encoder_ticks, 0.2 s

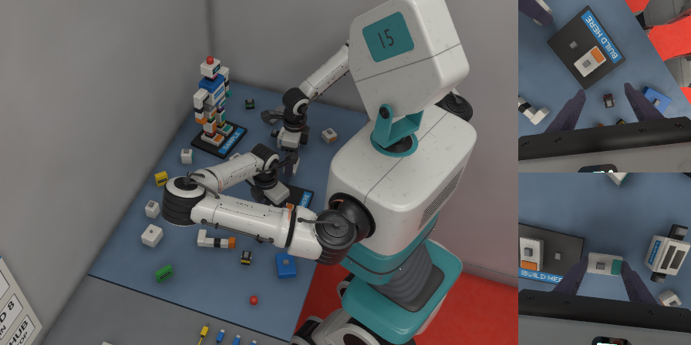R joints 101 28 -123 103 -86 61 45, 432 -127 51, 1 -1 -100, 45 -89 1, 68. L joints 100 33 -116 123 -94 61 -8, 339 80 79, -1 -13 -99, -99 12 -1, 82. Torso joints 335. Base. Camera -293 857 1389, 43 -50 -75, -75 -66 1
3198,2362,653,3223,1065,2747,2565,68,3182,2419,732,3448,984,2741,1959,82,335,0,0,2048

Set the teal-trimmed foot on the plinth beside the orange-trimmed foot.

3198,2349,656,3228,1064,2749,2686,58,3191,2455,719,3464,995,2757,1829,82,335,0,0,2048
